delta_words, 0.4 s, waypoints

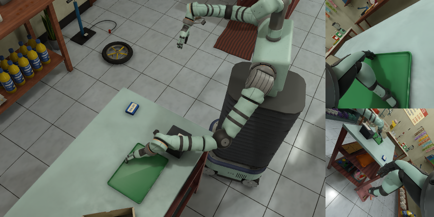R 137 1211 1360, -5 100 -9, -53 -10 -84, 44, tips 13 11 105, 18 67 105, 3 67 106. L -93 1376 707, -4 99 13, 96 0 27, 81, tips 13 28 92, 18 -106 92, 3 -107 94. Base. Camera 2180, 1 80 59, 100 -2 0

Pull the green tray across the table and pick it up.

R right 0 tipaway 0 close 1t500500500i500501500m500500500 L left 62 down 1 away 43 tipaway 0t500500500i501498499m501502501 B500500500
